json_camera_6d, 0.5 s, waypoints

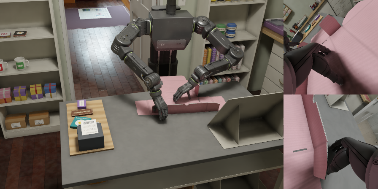R 98 106 1639, -19 74 64, 69 56 -45, 61, tips 13 3 105, 18 77 105, 4 77 105, -10 78 102, -24 78 91. L 247 26 1808, -2 86 51, 98 -9 20, 81, tips 12 11 103, 18 -89 104, 4 -89 104, -10 -90 102, -23 -88 86. Base. Camera 975, 1 -85 -52
{"right": {"position": [0.098, 0.106, 1.639], "rotation": [0.697, -0.359, 0.621, 0.692, 0.564, -0.451], "gripper": 0.061, "thumb": [0.013, 0.003, 0.105], "index": [0.018, 0.077, 0.105], "middle": [0.004, 0.077, 0.105], "ring": [-0.010, 0.078, 0.102], "little": [-0.024, 0.078, 0.091]}, "left": {"position": [0.247, 0.026, 1.808], "rotation": [-0.219, -0.504, 0.835, 0.975, -0.092, 0.201], "gripper": 0.081, "thumb": [0.012, 0.011, 0.103], "index": [0.018, -0.089, 0.104], "middle": [0.004, -0.089, 0.104], "ring": [-0.010, -0.090, 0.102], "little": [-0.023, -0.088, 0.086]}, "base": [0.000, 0.000, 0.000]}

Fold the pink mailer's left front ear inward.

{"right": {"position": [0.118, 0.077, 1.668], "rotation": [0.836, -0.272, 0.476, 0.539, 0.569, -0.621], "gripper": 0.063, "thumb": [0.012, 0.001, 0.104], "index": [0.018, 0.077, 0.105], "middle": [0.004, 0.077, 0.105], "ring": [-0.010, 0.077, 0.102], "little": [-0.024, 0.079, 0.090]}, "left": {"position": [0.248, 0.030, 1.811], "rotation": [-0.213, -0.516, 0.830, 0.977, -0.095, 0.192], "gripper": 0.081, "thumb": [0.012, 0.010, 0.104], "index": [0.018, -0.089, 0.104], "middle": [0.003, -0.090, 0.106], "ring": [-0.011, -0.090, 0.102], "little": [-0.023, -0.088, 0.086]}, "base": [0.000, 0.000, -0.001]}
